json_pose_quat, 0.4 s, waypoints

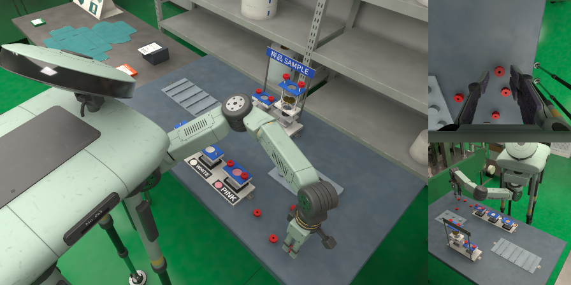R 339 -505 56, 0 0 -100, -98 21 0, 42. Base. Camera -110 -538 899, 55 40 -73, 59 -81 0
{"arm": {"position": [0.339, -0.505, 0.056], "rotation": [0.003, -0.627, 0.779, 0.001], "gripper": 0.042}, "base": [0.000, 0.000, 0.000]}

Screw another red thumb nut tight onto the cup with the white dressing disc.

{"arm": {"position": [0.341, -0.500, 0.021], "rotation": [0.000, -0.629, 0.777, 0.001]}}
